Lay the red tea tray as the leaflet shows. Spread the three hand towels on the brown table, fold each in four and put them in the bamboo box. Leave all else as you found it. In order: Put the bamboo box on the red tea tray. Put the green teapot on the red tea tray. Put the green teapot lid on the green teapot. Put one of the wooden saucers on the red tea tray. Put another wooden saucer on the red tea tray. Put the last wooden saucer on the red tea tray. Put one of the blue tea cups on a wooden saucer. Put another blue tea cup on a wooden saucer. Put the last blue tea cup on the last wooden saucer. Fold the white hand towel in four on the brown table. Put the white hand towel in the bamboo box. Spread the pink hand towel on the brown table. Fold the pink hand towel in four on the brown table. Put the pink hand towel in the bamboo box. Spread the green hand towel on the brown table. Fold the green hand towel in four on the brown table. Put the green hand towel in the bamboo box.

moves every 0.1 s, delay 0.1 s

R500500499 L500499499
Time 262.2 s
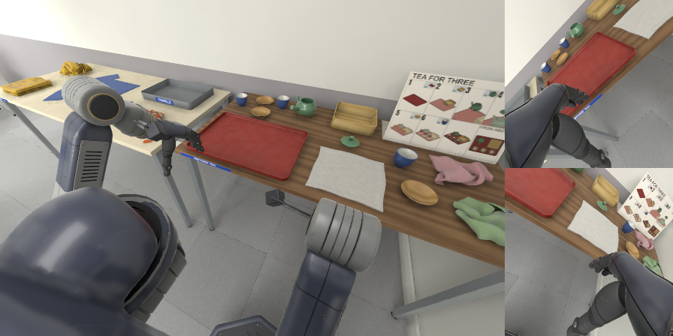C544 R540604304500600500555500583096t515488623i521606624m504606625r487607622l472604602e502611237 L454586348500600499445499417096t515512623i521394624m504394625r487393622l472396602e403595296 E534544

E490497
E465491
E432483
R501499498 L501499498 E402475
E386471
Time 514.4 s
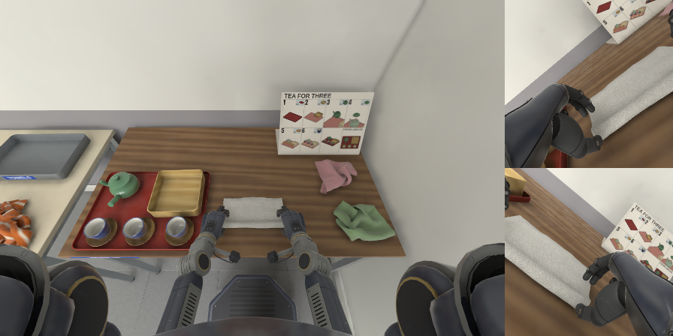C554 R530678315490594533487466593040t515519624i524574625m507575625r490541566l479539559e542616201 L473679315509594533489534407040t515480624i524426626m506425625r490460566l479461560e461616201 E500554

R514482511496497498500t500498500 L498485498498504502500t500502500
R516483513496497498500t500497500i500503500m500503500e496510515 L497485501496507502500t500503500i500497500m500497500
R517483514496497498500t500498500e498512518 L496485503495508502500
R517483514495497498500t500497500i500503500m500503500 L496485504495508502500t500503500i500497500m500498500
R516482513495497498500 L496485504496508503500m500498500
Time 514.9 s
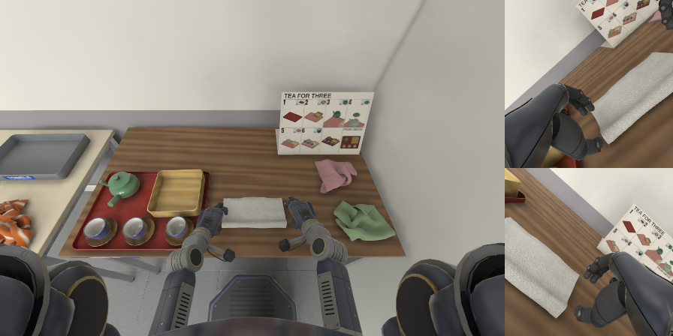C554 R537668320492596526482472594048t515515624i524578625m507578626r490541566l479539559e540619206 L472671314509596527480528406046t515483624i524423626m506422625r490460566l479461560e461616200 E500554

R516483513496497498500t500497500i500503500m500502500 L496485504496507503500t500503500i500497500m500498500
R517483513496497498500 L497484504495507503500t500503500m500498500
R517483513495497498500t500497500i500503500m499503500 L497485503495508502500t500503500i500498500m500497500
R516482513495497498500 L497485503495508502500t500503500i500498500m500497500
R516483513496497498500t500498500i500502500m500503500 L496485504495507503500i500497500m500497500
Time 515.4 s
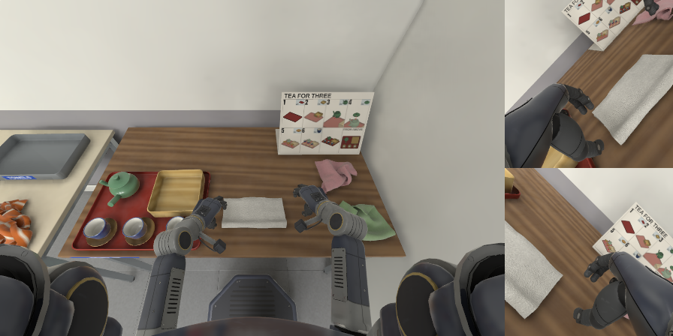C554 R546659327494598517475482595054t515512624i524582625m507581626r490541566l479539559e544627220 L470663316507598518465519408053t515487624i524419626m506419625r490460566l479461560e458621207 E500554

R514485512497497498500 L497487503496506502500t500502500
R511488510497497499500t500499500i500501500 L498489502497506501500m500498500
R509491506497498499500t500499500 L498492501498504501500m500499500
R506493503 L498494501498503501500
R503496501
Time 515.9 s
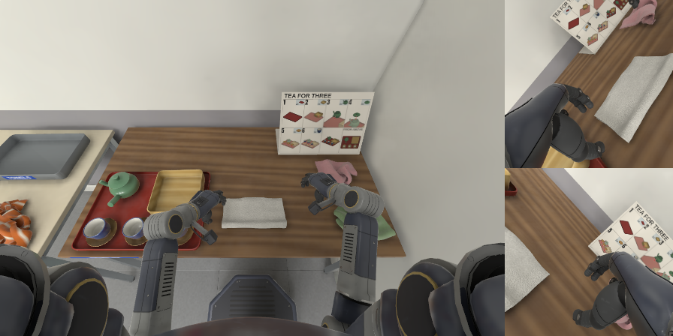C554 R553652333496599511470489595059t515510624i524584625m507584625r490541566l479539559e549631233 L469657317506599510455512412058t514490624i524416626m506416625r490460566l479461560e455625215 E500554

hold
R500499499
hold
hold
L503500500500502501500
L505501501500505501500t501501500i500499500m500499500
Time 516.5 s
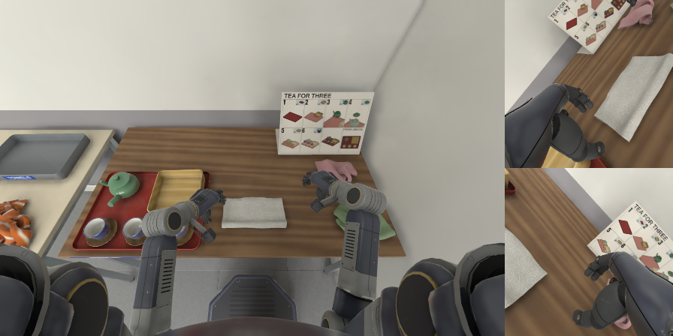C554 R554651333497599510470489595059t515510624i524584625m507584625r490541566l479539559e550631235 L468656317505599509453510412059t514490624i524416626m506416625r490460566l479461560e455626217 E500554

L508502502500509501500
L511503503500512501500t500502500i500498500
L514504504499514501500m500499500
L516504505499516501500m500499500
L516504505499516501500t500501500
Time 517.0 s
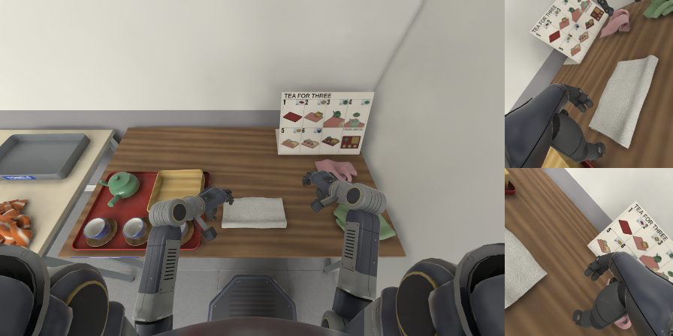C554 R554651333497599510470489595059t515510624i524584625m507584625r490541566l479539559e550631235 L474658320505600507436508424062t515492624i524415626m506415625r490460566l479461560e452629223 E500554

L516505504499516501500t500501500i500499500m500499500
L516505504499516501500
L517504505500516501500t500502500i500498500m500498500
L516504505500516502500m500499500
L516505505499516502500m500499500
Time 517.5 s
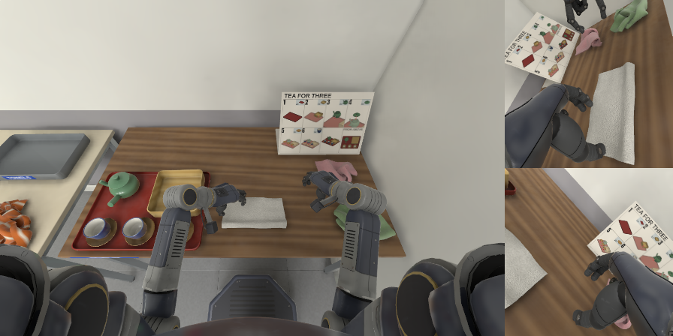C554 R554651333497599510470489595059t515510624i524584625m507584625r490541566l479539559e550631235 L482660322504600504417506444064t515493624i524413626m506413625r490460566l479461560e449631235 E500554

L516505504499516501500m500499500
L516504505499516501500t500501500i500499500
L516504505499516501500
L516505504500517501500t500502500m500499500
L516506504500516501500t500501500
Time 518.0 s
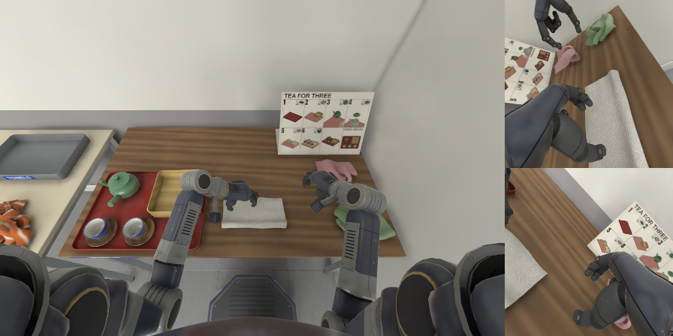C554 R554651333497599510470489595059t515510624i524584625m507584625r490541566l479539559e549631235 L491663325502600501404502472067t515494624i524412626m506412625r490460566l479461560e447632249 E500554

L515507504499515501500t500501500i500499500m500499500
L513511503499513501500
L511516502500510501500
L509522501
L506526500
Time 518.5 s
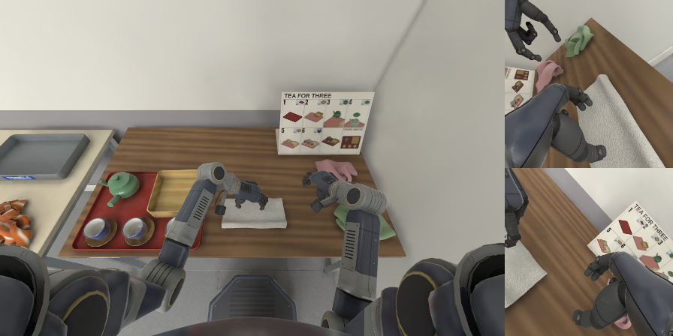C554 R554651333497599510470489595059t515510624i524584625m507584625r490541566l479539559e549631234 L499670327499600500400499499069t515495624i524411626m507411625r490460566l479461560e446631260 E500554

L504526499
L503522499
L502516500
L501511500
L500506499
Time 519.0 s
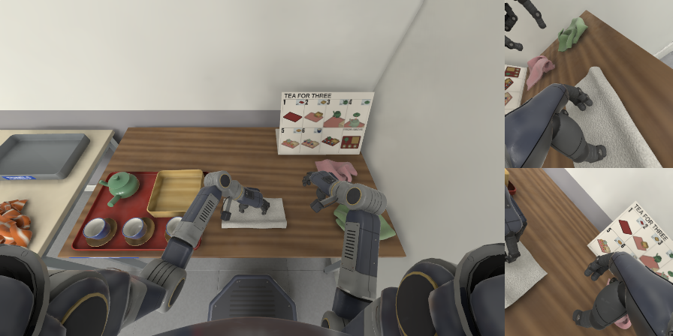C554 R554651333497599510470489595059t515510624i524584625m507584625r490541566l479539559e549631234 L501682328500600500400500499069t515495624i524411626m507411625r490460566l479461560e447630260 E500554

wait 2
L500499499
hold
L500499499500501500500
L500500499
L500502500
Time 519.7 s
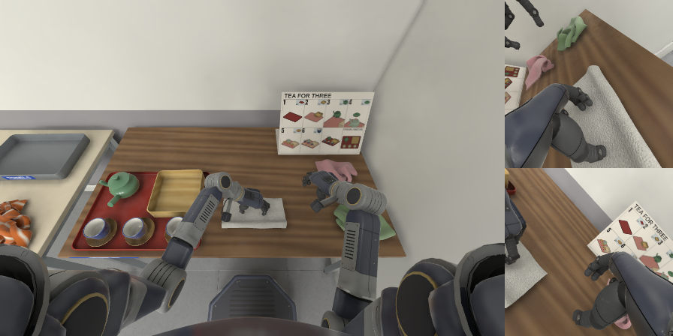C554 R554651333497599510470489595059t515510624i524584625m507584625r490541566l479539559e549631234 L501683328500600500400500499069t515495624i524411626m507411625r490460566l479461560e447631260 E500554

L500503500
L499504499
L499504499
L500504499
L500503499
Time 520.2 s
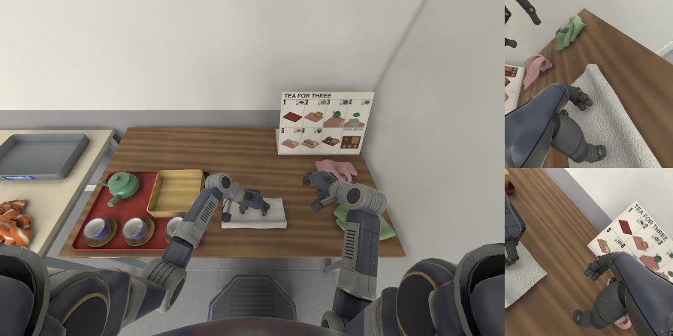C554 R554651333497599510470489595059t515510624i524584625m507584625r490541566l479539559e549631234 L501685328500600500400500499069t515495624i524411626m507411625r490460566l479461560e447630260 E500554

L499503499i499500500
L499503499
hold
L500503499m500499501
hold
Lt500496500i500501500m500502500
L499503499t501485500i500506500m500507499r500500498l500500498
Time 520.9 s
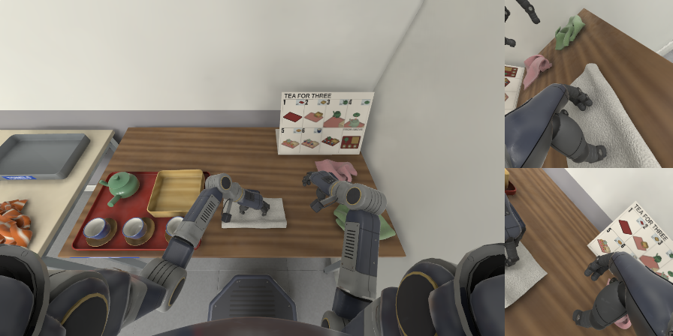C554 R554651333497599510470489595059t515510624i524584625m507584625r490541566l479539559e549631235 L501686328500600500400500499069t515496624i524411626m506411625r490460566l479461560e447630261 E500554

Lt501475498i499512500m500512499r500500497l501500497
Lt502474497i499513500m500513499r500500497
Lt501481497i499513499m500512499r500500497l501499497
Lt500493499i500510499m500509499r500500497
Lt499500500i500506499m500505500
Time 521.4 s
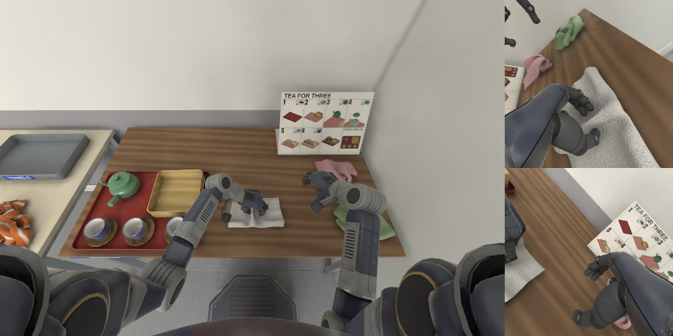C554 R554651333497599510470489595059t515510624i524584625m507584625r490541566l479539559e549631235 L501686328500600501400500499031t516470622i523422625m506424624r490460563l479461556e447630261 E500554

Lt499508502i500499500m500498501r500500501l501500501
Lt499516502i501493500m500492501r500501503l501501503
Lt499519502i501492501m500490502l500502503
Lt500517501i501492501m500490501r500500502l499501502
Lt500514501i500493501m500492502r500500502l500500502
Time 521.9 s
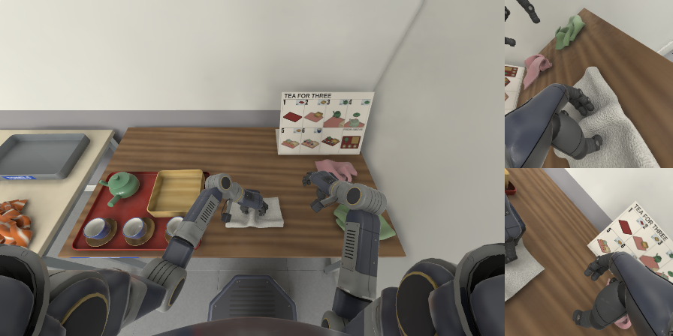C554 R554651333497599510470489595059t515510624i524584625m507584625r490541566l479539559e549631235 L501686328500600501400500499045t515482624i524421625m506422625r490461564l479462558e447630261 E500554

Lt500510500m500494501
Li500496500m500495501
Lt501495500i500501500m500501500
Lt501482499i500507499m500507499r500499499l500499499
Lt502472496i499512499m500512498r500500497l500500497
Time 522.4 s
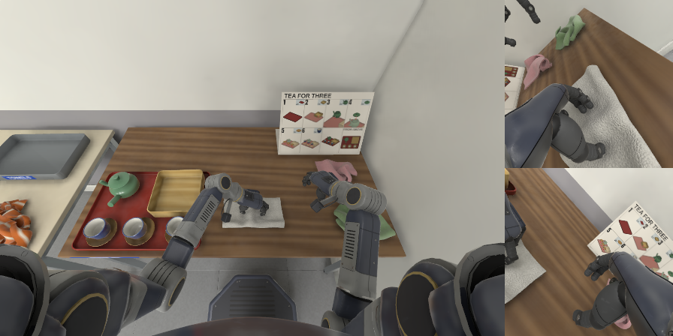C554 R554651333497599510470489595059t515510624i524584625m507584625r490541566l479539559e549631235 L501686328500600501400500499059t515492624i524417625m506417625r490460566l479461559e447630261 E500554

Lt502469493i499515498m500514497
Li499513498m500512497r500500497l501500497
L499503499t500492499i500509499m500507499r500500497
L499503499t499503502i500504500m500503501r500500497l501499498
Lt499506503i500502501m500501502r500500497l500500498
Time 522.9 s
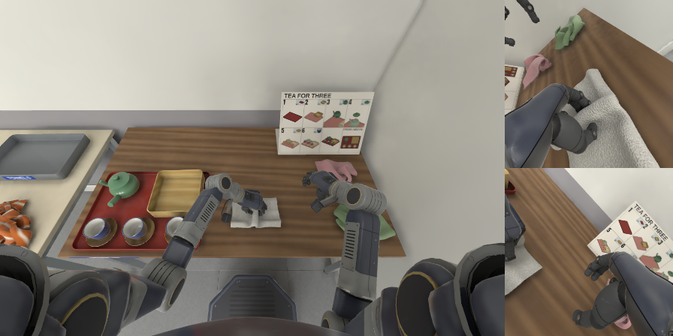C554 R554651333497599510470489595059t515510624i524584625m507584625r490541566l479539559e549631235 L501686328500600500400500499013t516461620i523433624m506433622r490460561l479461555e447630260 E500554

L499503498t499506503l500500498
Lt499506502m500500501r500499498l500499498
Lt500505502i500500501m500499501l500499499
Lt500508501i501497500m500496501r500500502l500500502
Lt500512502i501494501m500493502r500501504l500501503
Lt499513502i501492501m500492502r499498505l500501507
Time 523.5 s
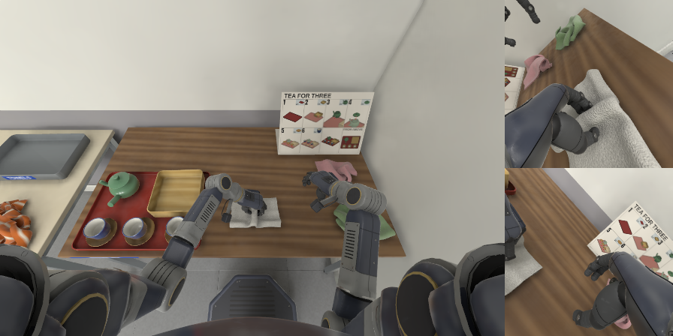C554 R554651333497599510470489595059t515510624i524584625m507584625r490541566l479539559e549631235 L502686328500600501400500499019t516468623i523433625m506434624r491460559l479460553e447630261 E500554

L499504498t499512501i500492501m500492501r499499505
Lt500510501i500493501m500493501
Lt500509501i500494501m500494501
L500504498i501494500m500495501r500501501
L499503498t500498500i500499500m500499500
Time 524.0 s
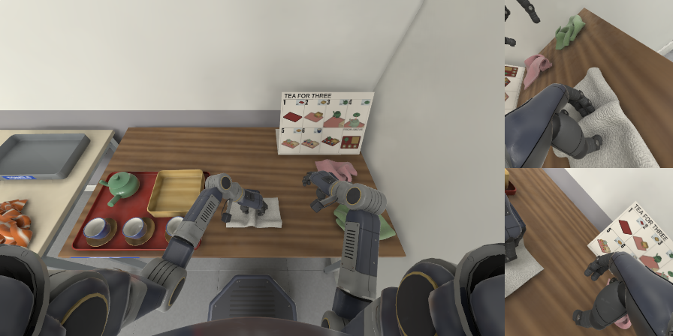C554 R554651333497599510470489595059t515510624i524584625m507584625r490541566l479539559e549631235 L501686328500600501400500499038t515480624i523427625m506426625r490459565l479461560e447630261 E500554

Lt501488498i500505499m500504499r500500499l500500498
Lt502478495i499511498m500509498r500500497l501500497
Lt503471492i499515497m500514497
Lt502478493i499512498r500500497l501499497
Lt501488496i499509498m500508498r500500497
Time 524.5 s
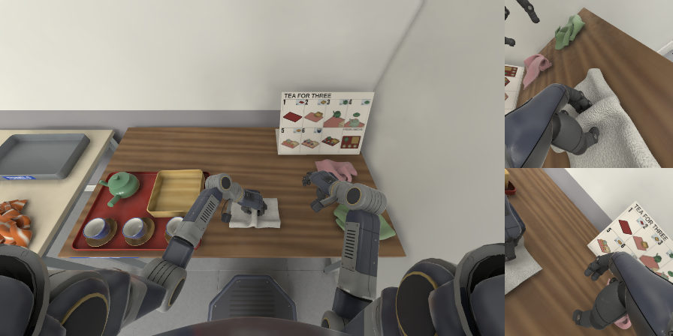C554 R554651333497599510470489595059t515510624i524584625m507584625r490541566l479539559e549631235 L501686328500600500400500499013t516463621i523434623m506433623r490460563l479461557e447630260 E500554

Lt500496500i500505500m500504500l500500498
L500503499t500500501i500503500m500501501r500500497l500500498
Lt500501501i500503500l500500498
Lt499502501i500502500r500499497l500499498
Lt500498500i500504500m500502500l500499498
